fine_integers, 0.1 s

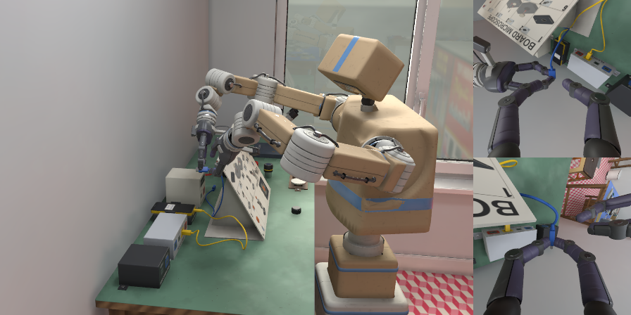R 512 13 255, 7 71 -71, -2 71 71, 1, tips 0 -9 145, 0 8 145. L 474 61 288, 39 -68 -62, 2 68 -73, 33, tips 0 25 146, 0 -24 146. Base. Camera 413 1457 785, 0 -95 -33, -100 0 1
51205,1284,25538,58,28356,11741,84,0,-941,14480,0,803,14498,47409,6113,28792,-2004,25305,-11080,3281,0,2514,14605,0,-2427,14621,0,0,0

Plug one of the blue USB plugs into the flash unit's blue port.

51207,1274,25543,57,28361,11734,0,0,2263,12373,0,-3692,10799,47458,5995,28717,-2058,25340,-10998,3316,0,2533,14608,0,-2462,14629,0,2,0
